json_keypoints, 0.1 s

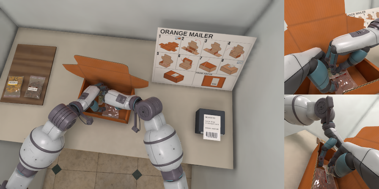R 787 10 945, 18 42 -89, 26 85 46, 0, tips 21 51 153, 30 65 155, 6 64 154. L 791 34 932, 11 -35 -93, -99 5 -13, 62, tips 22 -17 153, 30 -99 154, 6 -99 154. Base. Camera 533 -183 1895, 31 4 -95, 12 -99 0
{"right": {"points": [765.3, -40.5, 1051.3, 784.1, 1.5, 940.0, 789.4, 18.5, 949.2], "thumb": [20.6, 50.7, 152.6], "index": [30.1, 65.1, 154.7], "middle": [6.0, 64.0, 154.2]}, "left": {"points": [778.4, 76.4, 1043.9, 750.4, 35.8, 927.1, 831.7, 32.0, 937.7], "thumb": [21.9, -16.8, 152.9], "index": [29.8, -99.3, 154.3], "middle": [6.2, -99.3, 154.4]}, "base": [0.0, 0.0, 0.000]}

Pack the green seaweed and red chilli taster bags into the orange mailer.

{"right": {"points": [766.1, -38.3, 1034.1, 785.0, 3.7, 922.9, 790.3, 20.7, 932.0], "thumb": [22.6, 63.7, 148.1], "index": [29.6, 55.1, 151.2], "middle": [6.0, 60.5, 152.2]}, "left": {"points": [778.3, 76.4, 1044.0, 750.2, 35.8, 927.2, 831.6, 31.9, 937.8], "thumb": [21.7, -15.9, 153.3], "index": [29.9, -99.6, 154.4], "middle": [6.4, -98.9, 154.3]}}
